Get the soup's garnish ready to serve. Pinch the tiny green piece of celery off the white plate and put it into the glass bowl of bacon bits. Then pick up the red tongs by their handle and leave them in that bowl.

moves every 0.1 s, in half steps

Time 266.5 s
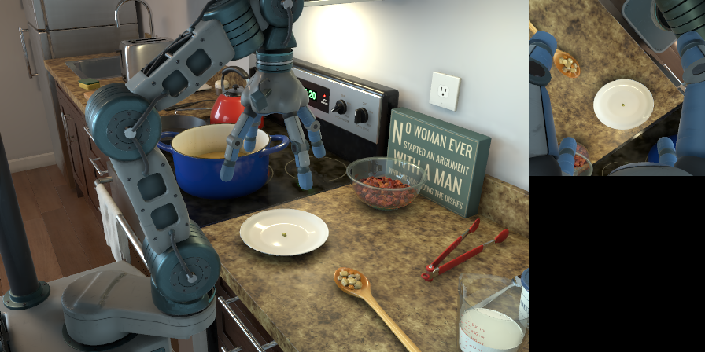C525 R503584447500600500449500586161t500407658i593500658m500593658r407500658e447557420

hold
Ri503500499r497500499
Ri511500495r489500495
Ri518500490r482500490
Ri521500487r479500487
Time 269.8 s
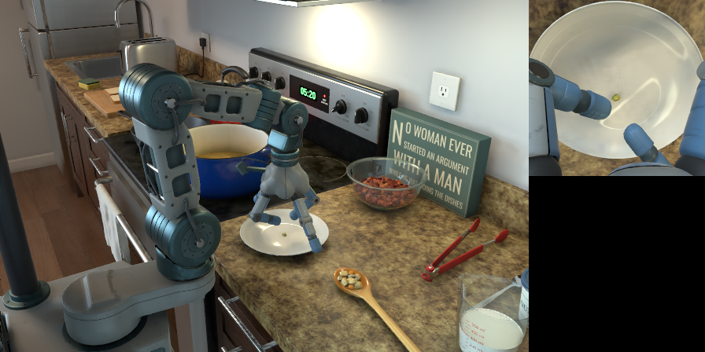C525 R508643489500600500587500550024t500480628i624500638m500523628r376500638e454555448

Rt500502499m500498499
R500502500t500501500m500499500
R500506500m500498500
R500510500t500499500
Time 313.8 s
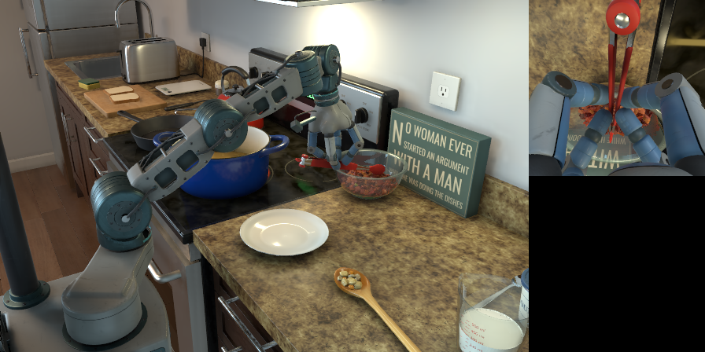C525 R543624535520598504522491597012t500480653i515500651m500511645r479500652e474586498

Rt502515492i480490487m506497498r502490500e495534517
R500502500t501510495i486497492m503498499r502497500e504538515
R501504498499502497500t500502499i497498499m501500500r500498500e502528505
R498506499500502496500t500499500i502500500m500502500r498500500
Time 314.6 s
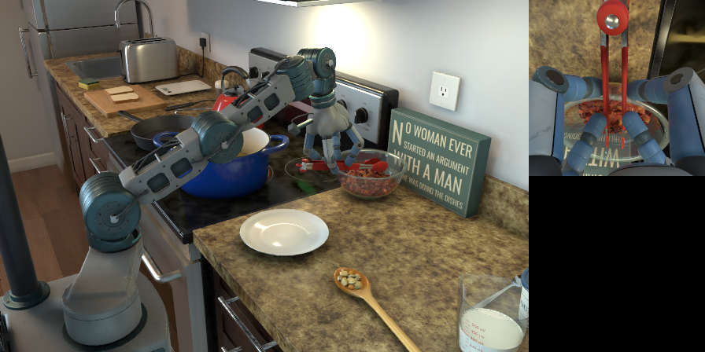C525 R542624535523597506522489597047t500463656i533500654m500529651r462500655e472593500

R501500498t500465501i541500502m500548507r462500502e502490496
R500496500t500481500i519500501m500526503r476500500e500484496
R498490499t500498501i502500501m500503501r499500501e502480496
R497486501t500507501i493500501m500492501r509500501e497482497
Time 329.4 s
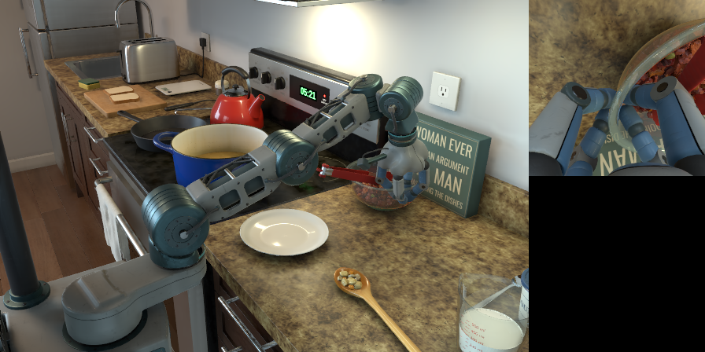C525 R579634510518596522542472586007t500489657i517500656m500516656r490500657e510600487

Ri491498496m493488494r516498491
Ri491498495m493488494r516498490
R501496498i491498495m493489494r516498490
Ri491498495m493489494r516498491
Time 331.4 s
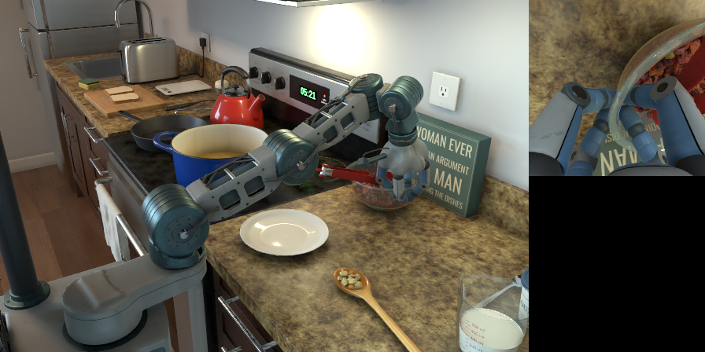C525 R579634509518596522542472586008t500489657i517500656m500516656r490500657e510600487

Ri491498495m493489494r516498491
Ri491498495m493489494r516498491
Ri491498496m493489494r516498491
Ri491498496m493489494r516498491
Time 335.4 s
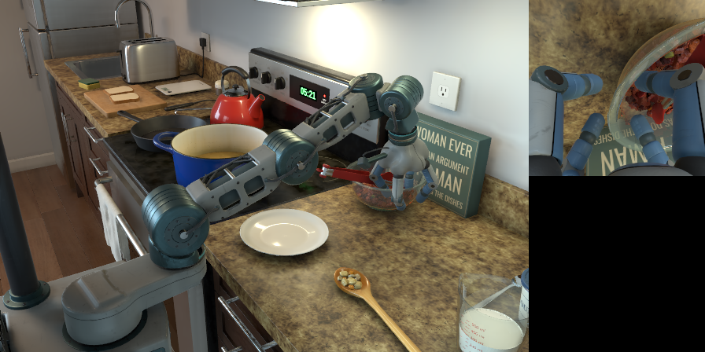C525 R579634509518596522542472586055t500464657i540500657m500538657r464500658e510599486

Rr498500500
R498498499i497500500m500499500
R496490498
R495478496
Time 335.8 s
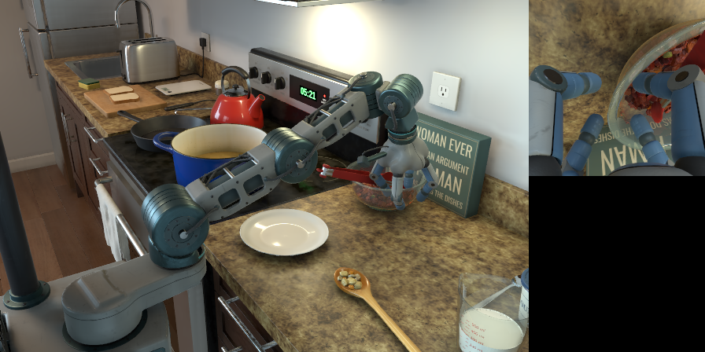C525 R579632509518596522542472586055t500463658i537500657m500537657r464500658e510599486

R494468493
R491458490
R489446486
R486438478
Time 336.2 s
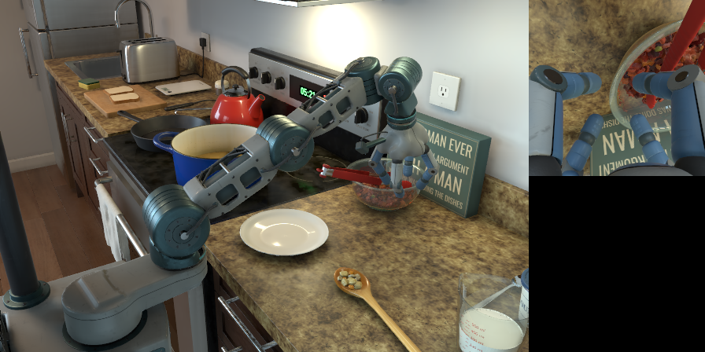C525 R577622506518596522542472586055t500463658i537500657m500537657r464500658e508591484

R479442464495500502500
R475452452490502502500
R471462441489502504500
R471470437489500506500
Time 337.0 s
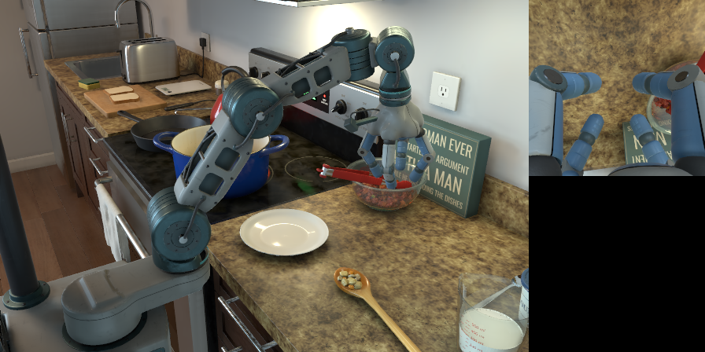C525 R566608484512599507544488589055t500463658i537500657m500537657r464500658e493567469

R492494483
hold
hold
hold
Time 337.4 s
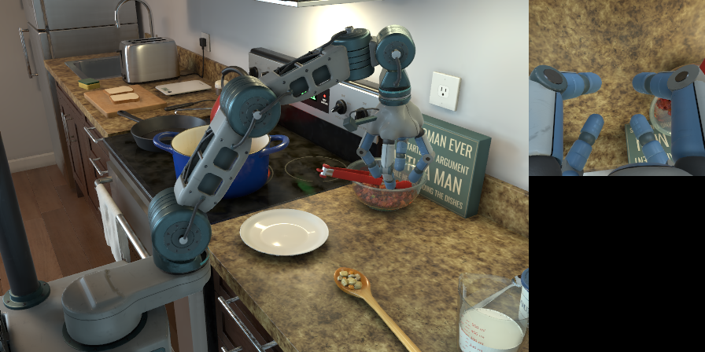C525 R565608483512599507544488589055t500463658i537500657m500537657r464500658e492566467

hold
hold
hold
R501502503
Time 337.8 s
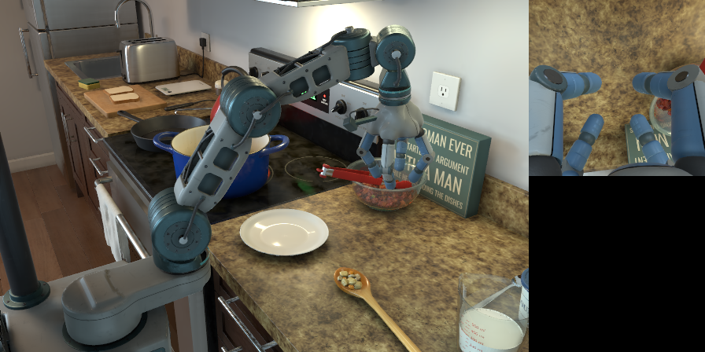C525 R565608483512599507544488589055t500463658i537500657m500537657r464500658e492566467

hold
hold
hold
hold
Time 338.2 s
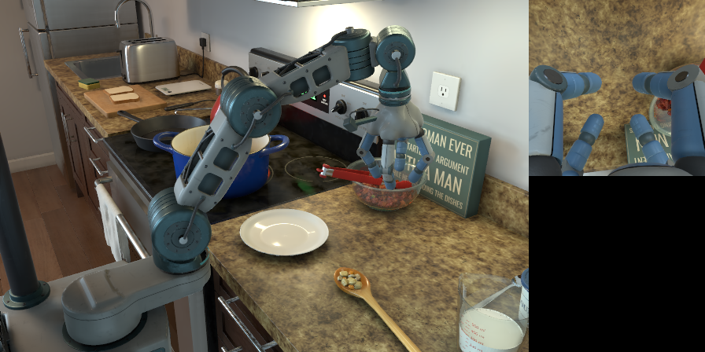C525 R565608483512599507544488589055t500463658i537500657m500537657r464500658e492567467

hold
hold
hold
hold
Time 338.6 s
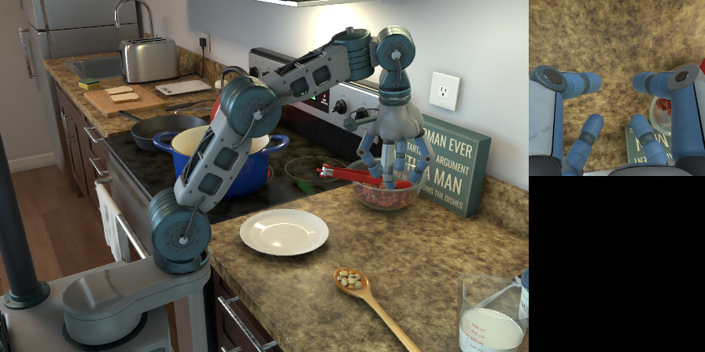C525 R565608483512599507544488589055t500463658i537500657m500537657r464500658e492567467

hold
hold
hold
hold
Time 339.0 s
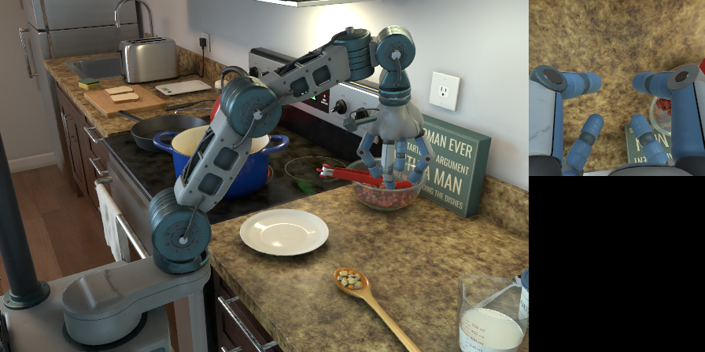C525 R565608483512599507544488589055t500463658i537500657m500537657r464500658e492567467

hold
hold
hold
hold
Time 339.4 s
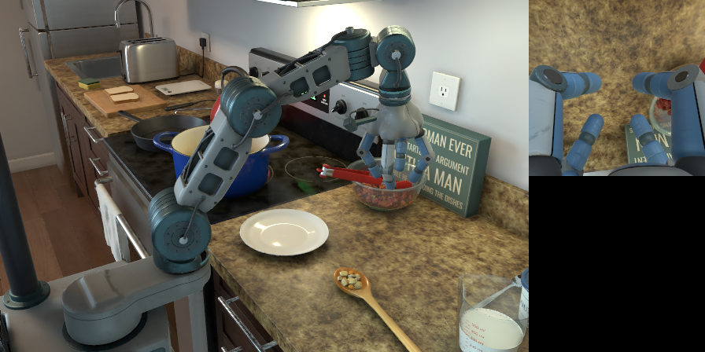C525 R565608483512599507544488589055t500463658i537500657m500537657r464500658e492567467

hold
hold
hold
hold
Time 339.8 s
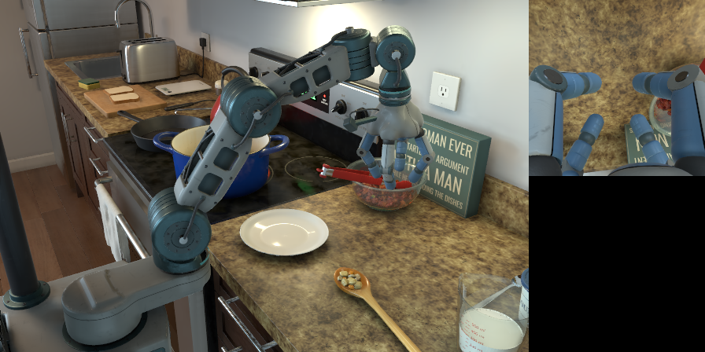C525 R565608483512599507544488589055t500463658i537500657m500537657r464500658e492567467

done
